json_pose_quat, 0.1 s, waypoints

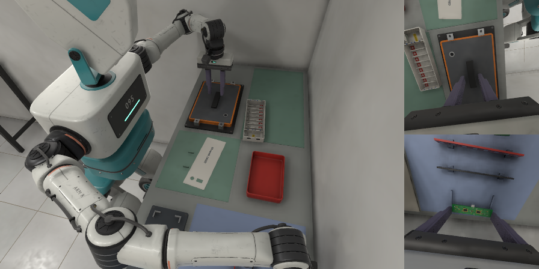R 693 -300 826, 28 5 -96, -3 100 5, 119. L 336 312 878, 0 -1 -100, -100 -3 0, 40. Base. Camera 545 -469 1519, -23 62 -75, 96 28 -6
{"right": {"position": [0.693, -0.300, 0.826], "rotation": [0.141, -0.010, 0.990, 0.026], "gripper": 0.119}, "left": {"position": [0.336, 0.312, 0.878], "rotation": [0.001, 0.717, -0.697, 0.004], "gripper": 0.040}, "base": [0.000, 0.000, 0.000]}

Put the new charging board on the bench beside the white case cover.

{"right": {"position": [0.690, -0.298, 0.836], "rotation": [0.140, -0.010, 0.990, 0.026], "gripper": 0.109}, "left": {"position": [0.336, 0.312, 0.879], "rotation": [0.000, 0.715, -0.699, 0.005]}, "base": [0.000, 0.000, 0.001]}
